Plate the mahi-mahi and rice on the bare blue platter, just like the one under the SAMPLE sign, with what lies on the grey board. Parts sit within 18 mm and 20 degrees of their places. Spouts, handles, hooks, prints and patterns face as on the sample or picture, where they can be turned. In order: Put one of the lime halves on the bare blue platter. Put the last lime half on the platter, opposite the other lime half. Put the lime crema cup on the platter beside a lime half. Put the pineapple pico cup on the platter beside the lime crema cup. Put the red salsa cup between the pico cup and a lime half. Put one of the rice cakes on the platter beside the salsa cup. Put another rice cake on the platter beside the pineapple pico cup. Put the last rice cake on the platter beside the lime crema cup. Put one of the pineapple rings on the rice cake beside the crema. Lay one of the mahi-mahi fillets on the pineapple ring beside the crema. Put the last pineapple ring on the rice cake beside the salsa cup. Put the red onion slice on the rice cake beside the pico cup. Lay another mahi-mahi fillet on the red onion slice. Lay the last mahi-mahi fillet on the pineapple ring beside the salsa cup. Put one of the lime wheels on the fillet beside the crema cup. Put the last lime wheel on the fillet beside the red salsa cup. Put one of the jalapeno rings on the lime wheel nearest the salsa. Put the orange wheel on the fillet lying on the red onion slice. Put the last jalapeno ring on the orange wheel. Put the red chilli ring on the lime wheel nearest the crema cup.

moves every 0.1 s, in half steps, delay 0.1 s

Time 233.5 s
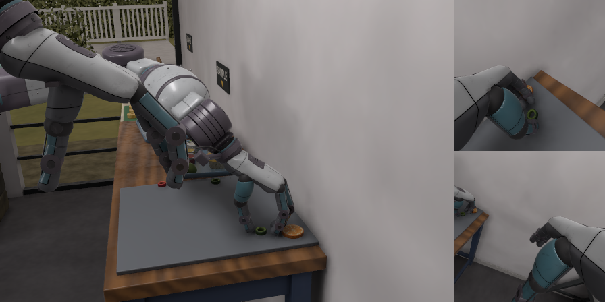C519 R467546366501600500600499509119t521486652i530630654m506630655e393550276 L517615462500600500400500507032t522469653i533416655m509416655e427542559

Lt500496500i500505500m500505500
Lt500496500i500505500m500505500
Lt500496500i500505500m500505500
Lt500496500i500505500m500505500
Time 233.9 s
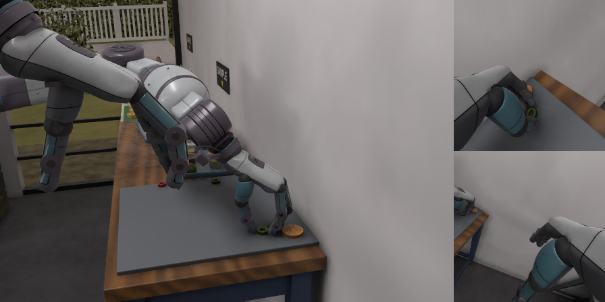C519 R467546366501600500600499509119t521486652i530630654m506630655e393550276 L517615462500600500400500507022t522464653i533422655m509423655e427542559

Lt500501500i500501500m500505500
Lt500499500i500501500m500501500
Lt500496499i500502499m500501499
Lt500495499m500500499
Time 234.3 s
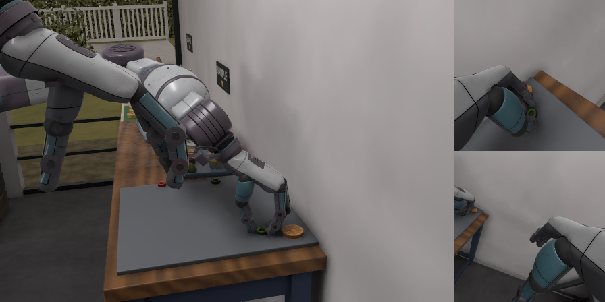C519 R467546366501600500600499509119t521486652i530630654m506630655e393550276 L517615462500600500400500507019t522465654i534424655m509426655e427542559

L500496500t500495499m500501499
L500488500
L500476500i499502500
L500466500
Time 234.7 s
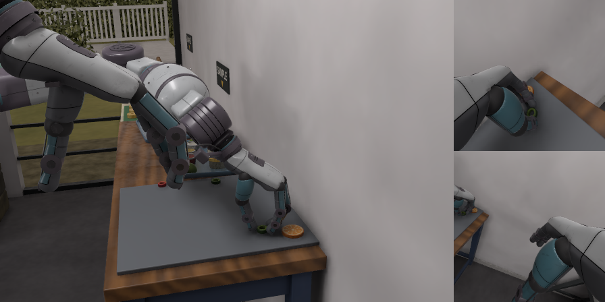C519 R467546366501600500600499509119t521486652i530630654m506630655e393550276 L517614462500600500400500507018t521463653i534425655m509426654e427542559

L500462500
L500462500
L500474500
hold
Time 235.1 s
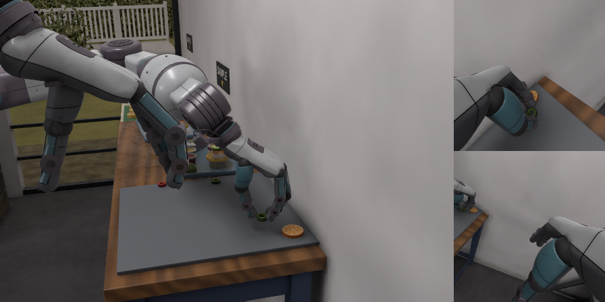C519 R467546366501600500600499509119t521486652i530630654m506630655e393550276 L517606462501600500400501507018t521463653i533425655m509426654e426539559

hold
L500486500e498486500
L498470502e495476503
L496450511
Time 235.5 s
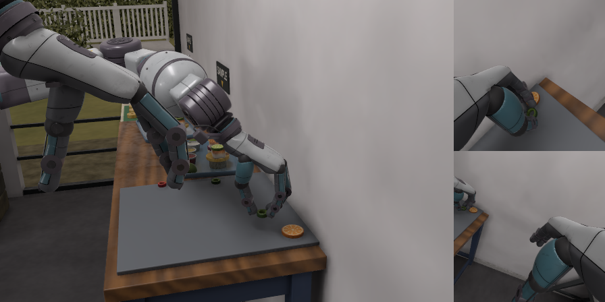C519 R467546366501600500600499509119t521486652i530630654m506630655e393550276 L517604462501600500400501507018t521463653i533425655m509426654e426538559

L493440524
L488434550
L482442578e449478556
L476460604e432486572
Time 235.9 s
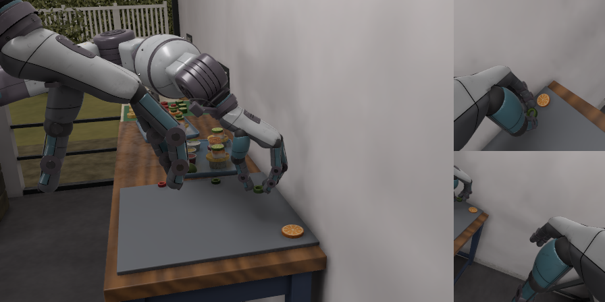C519 R467546366501600500600499509119t521486652i530630654m506630655e393550276 L515591469501600500400501507018t521463653i533425655m509426654e422532563

L471478619e420498581
L466496626498500502500e415512580
L468496626e410514577
L468502626e413518568
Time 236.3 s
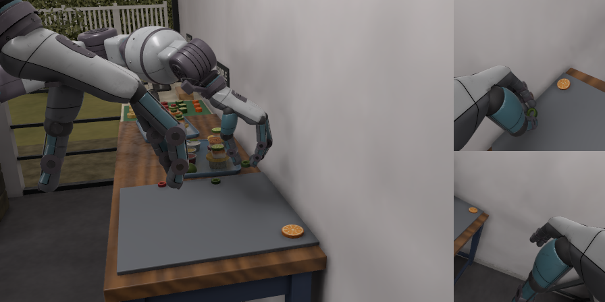C519 R467546366501600500600499509119t521486652i530630654m506630655e393550276 L509587494501600500400501507018t521463653i533425655m509426654e406532580

L468502626e411518562
L468502626e410516557
L468500626e411516550
L468502626e415518543
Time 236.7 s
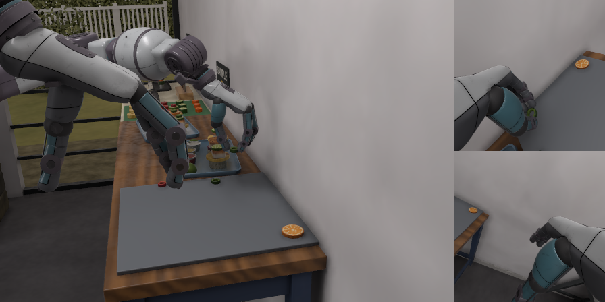C519 R467546366501600500600499509119t521486652i530630654m506630655e392550276 L502587521501600499400501507018t521463653i533425655m509426654e387535593

L468500626e414520539
L468502626500502500500e419516532
L470504623
L473508610
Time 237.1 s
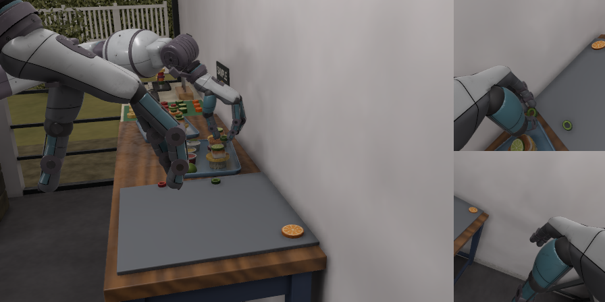C519 R467546366501600500600499509119t521486652i530630654m506630655e392550276 L495588548501600500400501508018t521463653i533425655m509426654e368539602

L475516593
L482528569
L489534545
L495534522
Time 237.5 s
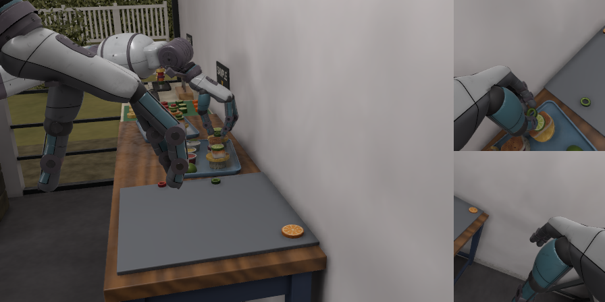C519 R467546366501600500600499509119t521486652i530630654m506630655e392550276 L490592566501600499400501508018t521463653i533425655m509426654e356543606

L499526506
L500514500
hold
hold
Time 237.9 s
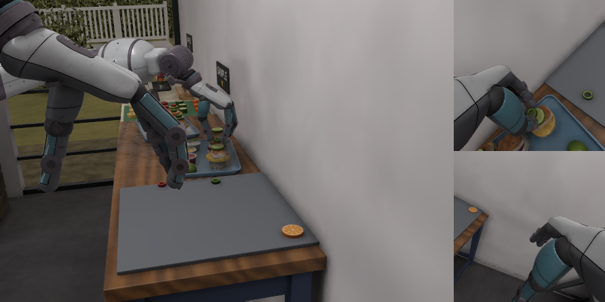C519 R467546366501600500600499509119t521486652i530630654m506630655e393550276 L490596568501600500400501508018t521463653i533425655m509426654e355545606

L500508498
L500514498
L500516500e500498502
L500512500t501497499i500502499m500501500e500494502
L500506500t500499500i500501500
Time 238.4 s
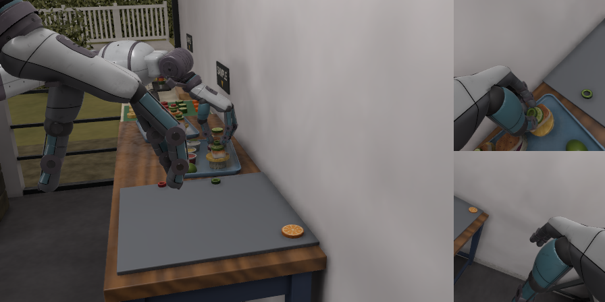C519 R467546366501600500600499509119t521486652i530630654m506630655e393550276 L490599568501600500400501508018t521463653i533425655m509426654e355545606

L500504500t500501500i500499500m500499500
hold
Lt500501500i500499500m500499500
Lt500501500i500498500m500498500
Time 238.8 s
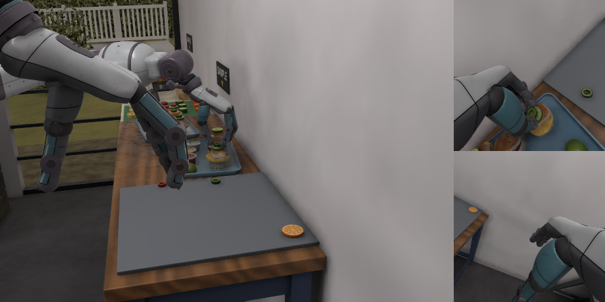C519 R467546366501600500600499509119t521486652i530630654m506630655e392550276 L490600568501600500400501508020t521464653i534424655m509425655e355545606

Lt500503500i500497500m500496500
Lt500506500i500492500m500492500
Lm500492500
Lt500502500
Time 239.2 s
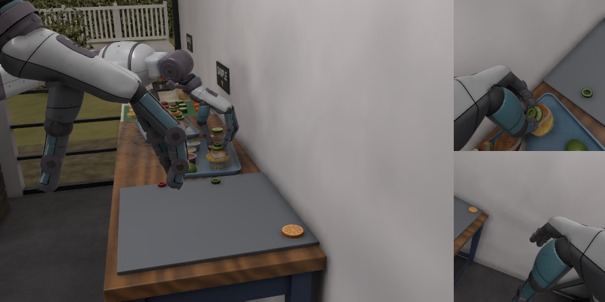C519 R467546366501600500600499509119t521486652i530630654m506630655e392550276 L490600568501600500400501508027t521467653i534420655m509420655e355545606

hold
L500498500
L500492500t500503500i500496500m500496500
L500482498t500506500i500493500m500493500
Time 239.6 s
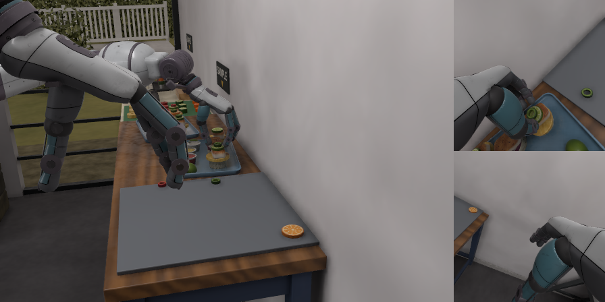C519 R467546366501600500600499509119t521486652i530630654m506630655e392550276 L490600568501600500400501508034t521470653i534415655m509415655e355545606

L503466493t500510500i500490500m500491500
L506454482t501510500i500491500m500491500
L518454459500506500500
L527464435500514502500t500503500
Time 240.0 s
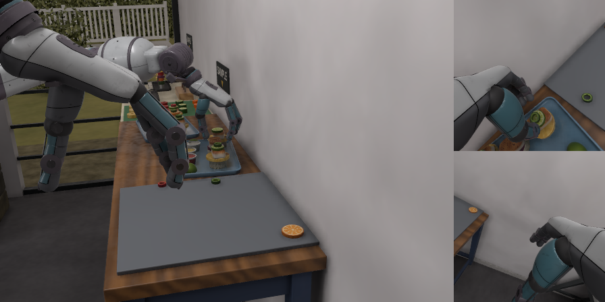C519 R467546366501600500600499509119t521486652i530630654m506630655e393550276 L490593566501600500400501508054t521479653i534405655m509405655e356544606

L538474410502522502500t500501500e563476480
L542486394504528499500
L541494389504530499500
L537500388502532500500
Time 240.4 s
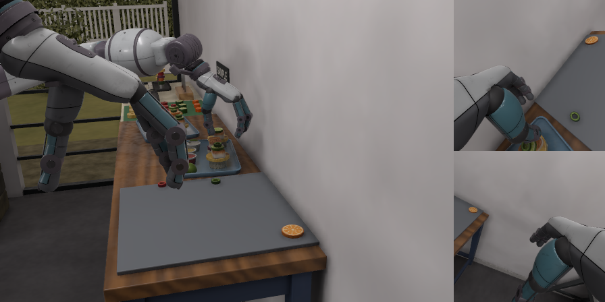C519 R467546366501600500600499509119t521486652i530630654m506630655e393550276 L498587549501600501403501523059t521482653i534403655m509402655e368540602

L537500388502532498500e573490468
L537500388502530498500e574488463
L534500386502530498500e575488459
L534502386502532500500e578496454
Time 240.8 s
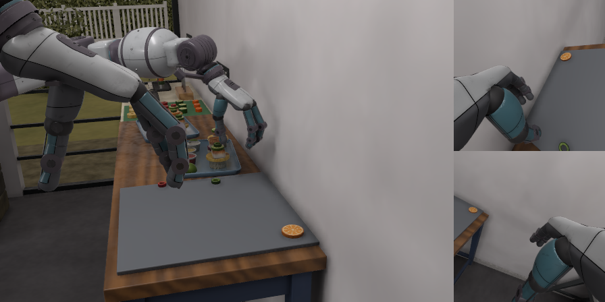C519 R467546366501600500600499509119t521486652i530630654m506630655e393549276 L506587525502600503410501544059t521482653i534403655m509402655e385537595

L537498388502532498500e577496450
L537500388502532498500e576498446
L537498389502532498500e577498440
L537502389502530498500e578500436
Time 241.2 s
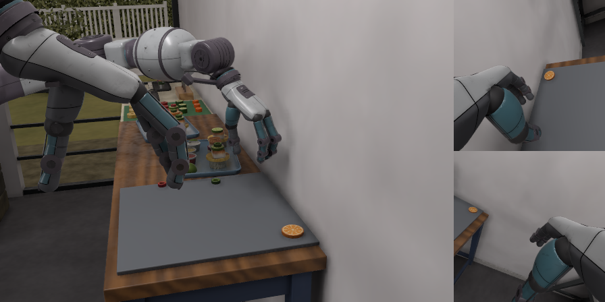C519 R467546366501600500600499509119t521486652i530630654m506630655e393550276 L513587501504600504423500564059t521482653i534403655m509402655e402536584

L541504389502530498500e575504430
L543506390501532496500e577512424
L549522395501532496500e573520421
L553546406500530498500e568536419
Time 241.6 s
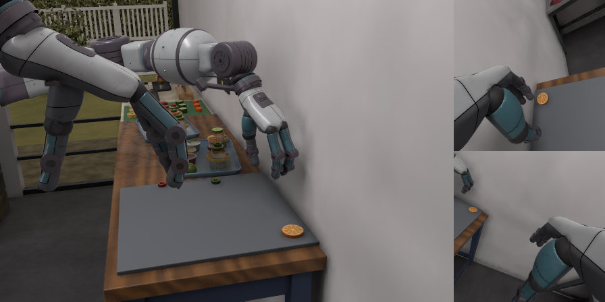C519 R467546366501600500600499509119t521486652i530630654m506630655e393550276 L522587477507600505440500580059t521482653i534403655m509402655e418537568

L550560430499524496500e553542433
L535580455502518498500e536548451
L524570478
L512562491
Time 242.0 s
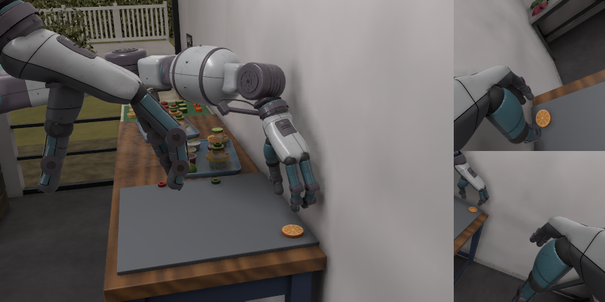C519 R467546366501600500600499509119t521486652i530630654m506630655e393550276 L532600461509600504456500590059t521482653i534402655m509402655e431545553

L504546499
L500532500
L500514500
hold
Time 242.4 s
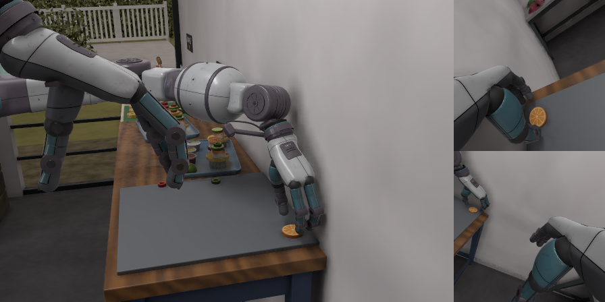C519 R467546366501600500600499509119t521486652i530630654m506630655e393550276 L534610460509599504457500590059t521482653i534402655m509402655e432551551

L500500502
hold
hold
hold
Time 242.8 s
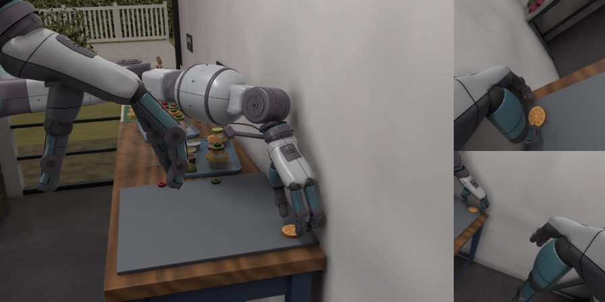C519 R467546366501600500600499509119t521486652i530630654m506630655e393550276 L534611460510599504457500590059t521482653i534402655m509402655e432552551

L500502500
L500506500
L498508502
L498510502
L500510502500498500500
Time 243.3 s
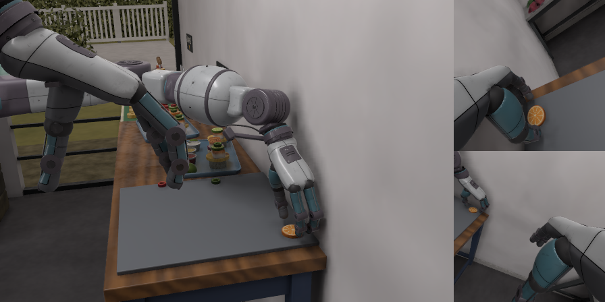C519 R467546366501600500600499509119t521486652i530630654m506630655e392550276 L534612460510599504457500590059t521482653i534402655m509402655e432552551

L500510500
L500508500
L500508500e500498500
L500508500e500498500
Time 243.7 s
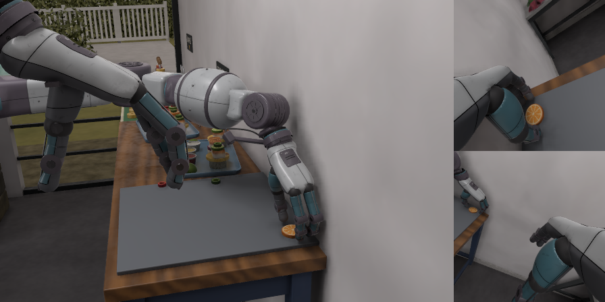C519 R467546366501600500600499509119t521486652i530630654m506630655e393550276 L534614460509599504456500590059t521482653i534402655m509402655e432553552

L500508500e500502500
L500508500e500504500
L500500500
hold
Li500500499
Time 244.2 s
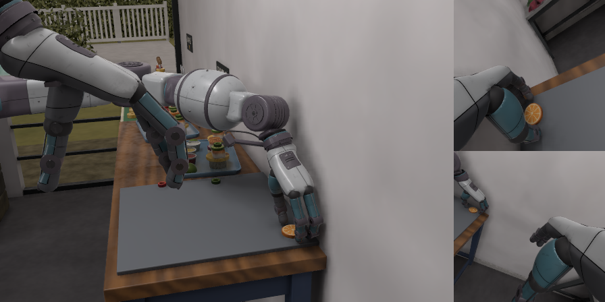C519 R467546366501600500600499509119t521486652i530630654m506630655e393550276 L534615460509599504456501590060t521482653i534402655m509402655e432553552

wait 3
Lt500499500m500501500
Lt500496500i500503501m500504500
Lt500495500i500507501m500505500
Lt500495500i500505500m500505500
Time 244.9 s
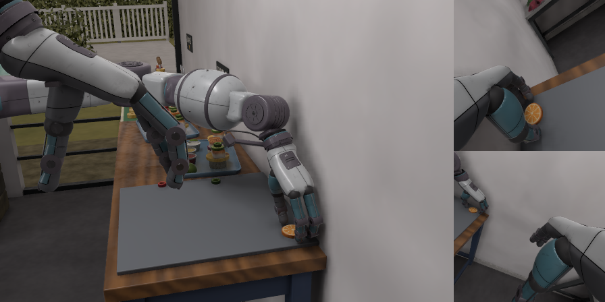C519 R467546366501600500600499509119t521486652i530630654m506630655e393550276 L534615460509599504456500590055t521480653i534404655m509405655e432553552

Lt500496500i500506500m500505500
Lt500496500i500504500m500505500
Lt500496500
Lt500499500m500501500
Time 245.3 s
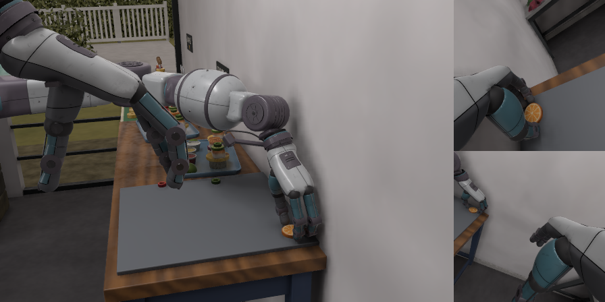C519 R467546366501600500600499509119t521486652i530630654m506630655e393550276 L534615460509599504456500590044t522475653i534411655m509411655e432553552

Lt500498500i500502500m500501500
Li500503500m500502500
Lt500497499
Li500503499
Lm500501500
Lt500498500
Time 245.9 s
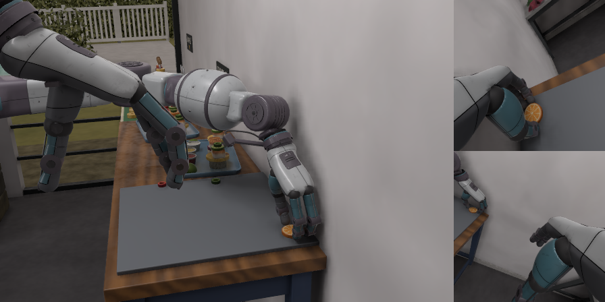C519 R467546366501600500600499509119t521486652i530630654m506630655e393550276 L534615460509599504456500590040t521473653i534413655m509414655e432553552

L493500497
L485498497t500497500
L474498493t501497500
L463500492t501498500
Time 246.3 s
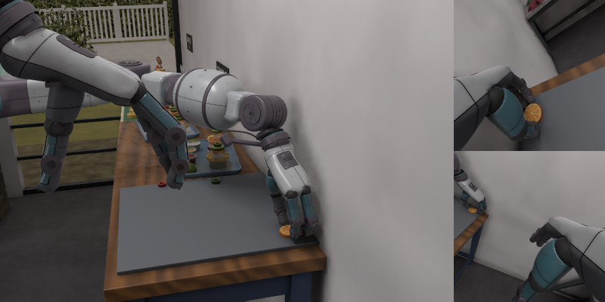C519 R467546366501600500600499509119t521486652i530630654m506630655e393550276 L532615460510599504456500590039t521473653i534413654m509414655e431553553

L452502488
L444502486e480490529
L439502483e481488527
L439500485e483488524
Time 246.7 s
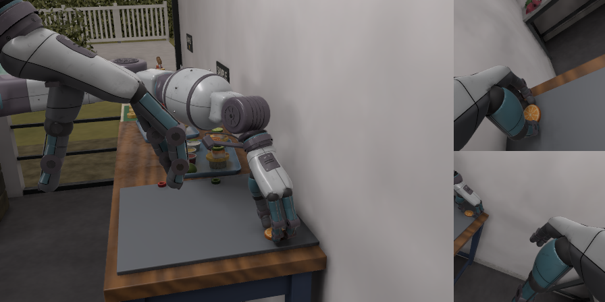C519 R467546366501600500600499509119t521486652i530630654m506630655e393550276 L521615457510599504456501590037t521472653i534415654m509414655e428551557

L446502487e481492525
L455502489i500498500m500498500e484494520
L467500491e492496510
L478500493e497496505
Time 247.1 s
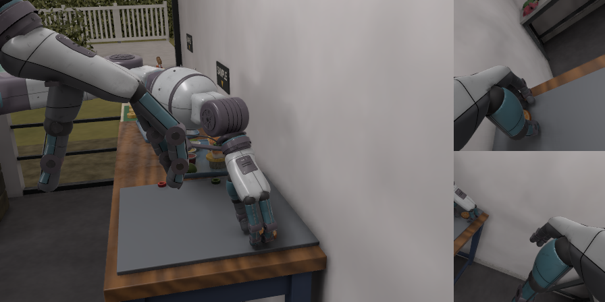C519 R467546366501600500600499509119t521486652i530630654m506630655e392550276 L510615454510599504456501590038t522472653i534414654m509413655e424549562

L489500496
hold
hold
L500492500498496502500t500503500i500497500m500497500
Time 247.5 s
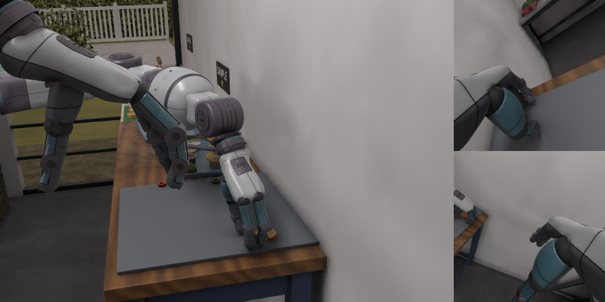C519 R467546366501600500600499509119t521486652i530630654m506630655e393550276 L508615454510599504456500590039t522472653i534413654m509412655e424549563

L502484502499494504500t500507500i500493500m500494500
L516476507497490505500t500510500i500490500m500491500
L532476514495486507500
L546482523495486507500
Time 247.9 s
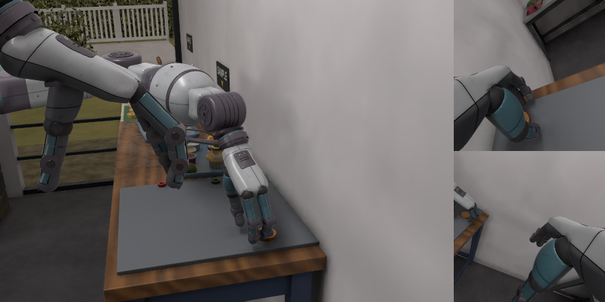C519 R467546366501600500600499509119t521486652i530630654m506630655e393550276 L510611455506600503451501587055t522479653i534404654m509404655e424548563

L552494523495486507500e510502488
L541504518495488507500e510502488
L523508509497492505500
L507506505
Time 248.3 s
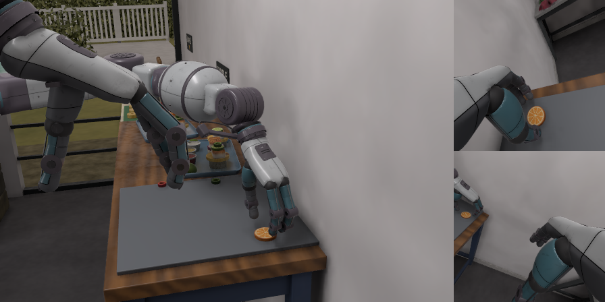C519 R467546366501600500600499509119t521486652i530630654m506630655e393550276 L519610459500600499443501582059t522482653i534402654m509402655e426548561

L500502502500498500500
hold
hold
L500502500
L499504496500504500500
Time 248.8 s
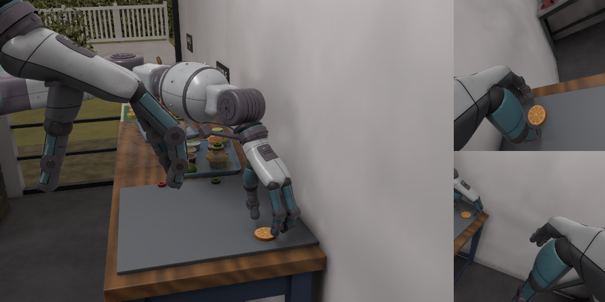C519 R467546366501600500600499509119t521486652i530630654m506630655e393550276 L519611459500600499442501581059t522482653i534402654m509402655e426548560

L499508494500508500500
L499510494500510500500
L499510494500508500500
L499510496
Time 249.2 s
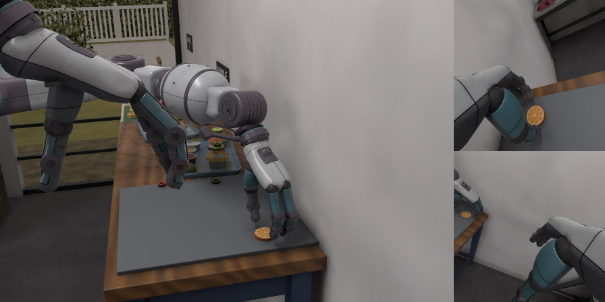C519 R467546366501600500600499509119t521486652i530630654m506630655e393550276 L519612458500600499446501584059t522482653i534402654m509402655e426550560

L500510498500502500500
L500510500
L500510500
L500510500
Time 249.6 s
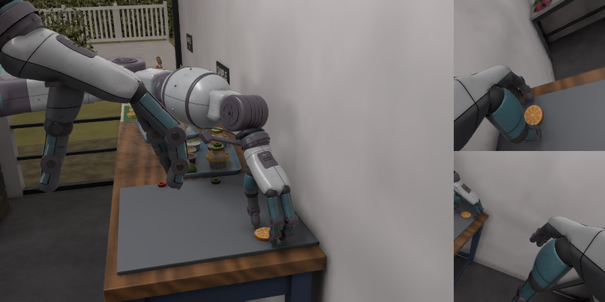C519 R467546366501600500600499509119t521486652i530630654m506630655e393550276 L519614458500600499448500585059t522482653i534402654m509402655e427552559

L500510498
L500508498
L500500500m500499500
hold
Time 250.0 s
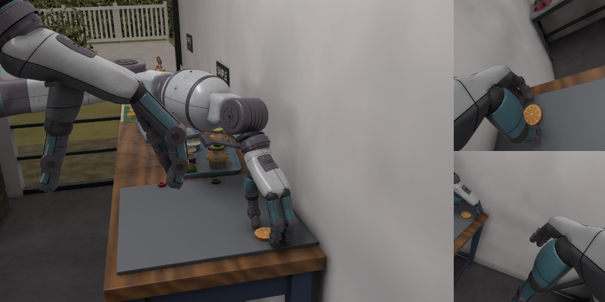C519 R467546366501600500600499509119t521486652i530630654m506630655e393550276 L519616457500600499447501585059t522482653i534402654m509403654e427553559

hold
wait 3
L500504500
L500508500t500498500i500501500m500501500
L500508500t500495500i500505500m500505500
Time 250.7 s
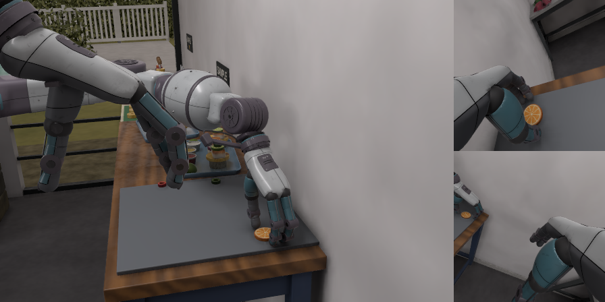C519 R467546366501600500600499509119t521486652i530630654m506630655e393550276 L519616458500600499447501585060t522482653i534402654m509402654e427553559

Li500508500m500508500
L500508500500500500500t500495500i500504500m500504500
Lt500495500i500504500m500504500
Li500504500m500503500
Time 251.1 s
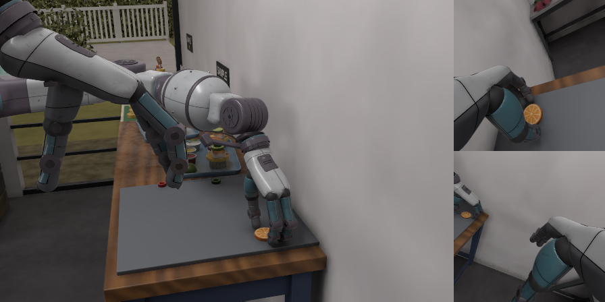C519 R467546366501600500600499509119t521486652i530630654m506630655e393550276 L519616458500600499447501585051t522480653i534408654m509409654e427553559

Lt500495500
Lt500495500
Lt500494500
Lt500494500
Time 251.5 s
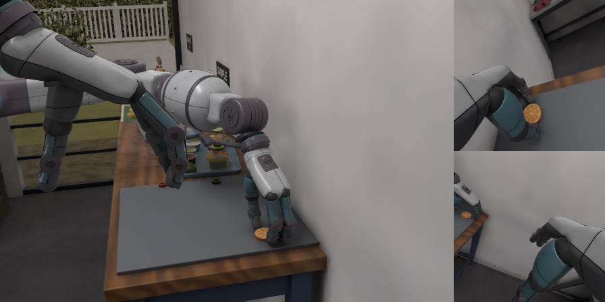C519 R467546366501600500600499509119t521486652i530630654m506630655e393550276 L519616458500600500447500585046t522478653i534412654m509412654e427553559

Lt500497499
Lm500501500
hold
Lt500498500
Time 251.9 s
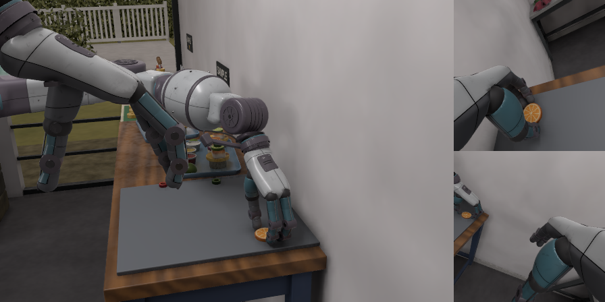C519 R467546366501600500600499509119t521486652i530630654m506630655e393550276 L519616457500600500447500585044t522476653i534412654m509412654e427553559

hold
hold
L500502500
L500496500
L500490500
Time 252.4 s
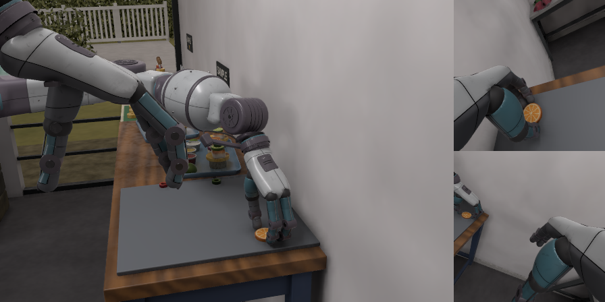C519 R467546366501600500600499509119t521486652i530630654m506630655e393550276 L519616457500600500447500585044t522476653i534412654m509412654e427553559

L500484502
L500476500i500501500
L500468500
L500462500
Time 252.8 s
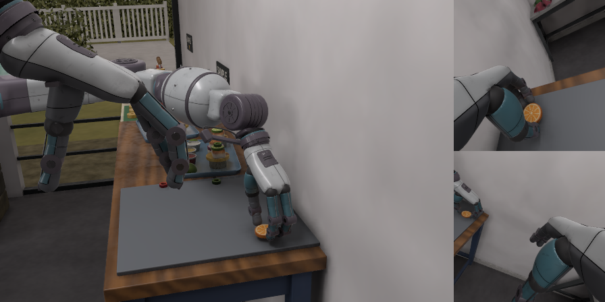C519 R467546366501600500600499509119t521486652i530630654m506630655e393550276 L519613458500600499447501585043t522476653i534412654m509412654e427552559

L500462500e500476500
L500476500
hold
hold
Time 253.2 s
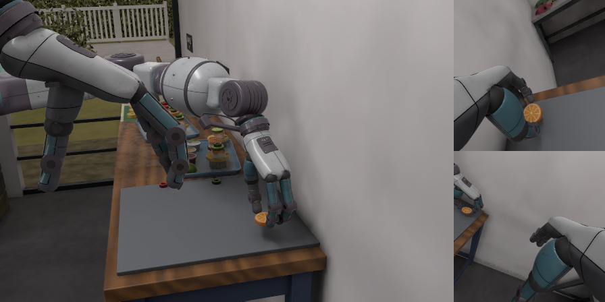C519 R467546366501600500600499509119t521486652i530630654m506630655e393550276 L519605457500600499447501585043t522476653i534412654m509412654e427548559

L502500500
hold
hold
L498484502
